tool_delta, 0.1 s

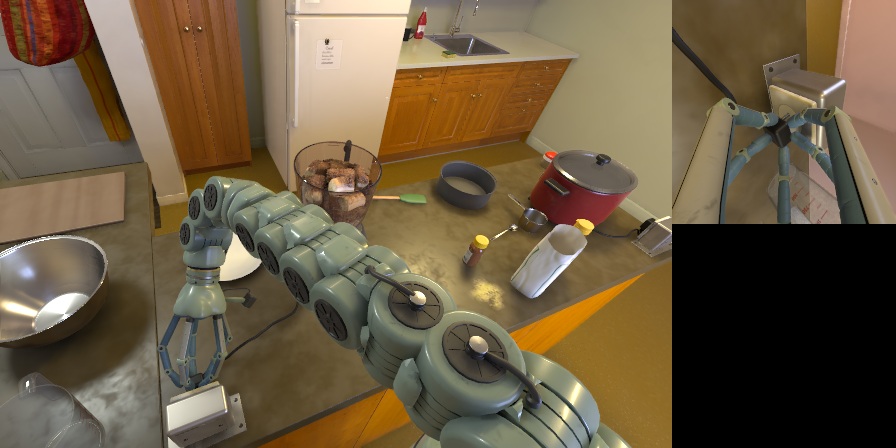R -208 686 237, -3 75 -66, -68 -49 -54, 29, tips 0 -23 191, 16 -5 192, 9 12 191, -14 20 192, -21 -7 190. Camera 755, 7 70 71, 100 -10 0

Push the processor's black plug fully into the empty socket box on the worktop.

R503498501499503500485t499525490i465508482m480477485r519466483l535512486
